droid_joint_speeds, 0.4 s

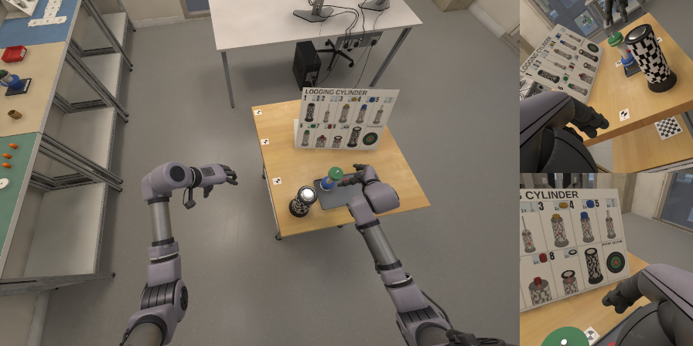R joints -12 24 108 -2 -58 83, 459 -419 1073, 39 28 -88, 52 -86 -4, 96, tips 15 -10 123, 25 100 126, 5 102 125, -11 40 66, -27 38 59. L joints 19 2 85 -143 91 113, 495 80 1104, 0 0 -100, -31 95 0, 96, tips 15 12 123, 26 -105 124, 5 -106 125, -16 -106 122, -40 -102 103. Torso joints 712. Base. Head -11 66. Camera 218 -12 1802, 40 -8 -91, -20 -98 0

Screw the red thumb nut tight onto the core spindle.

[-0.02, 0.20, -0.21, 0.42, 0.44, -0.72, 0.30, 0.000, 0.037, 0.001, -0.003, -0.027, -0.001, 0.000, -0.035, 0.000, 0.000, 0.000, 0.000, 0.000, 0.000, 0.000, 0.00, 0.00, 0.00, 0.00, 0.00, 0.00, 0.00, 0.000, 0.000, 0.000, 0.000, 0.000, 0.000, 0.000, 0.000, 0.000, 0.000, 0.000, 0.000, 0.000, 0.000, 0.000, 0.000, 0.000, 0.000, 0.000, 0.00, 0.00]
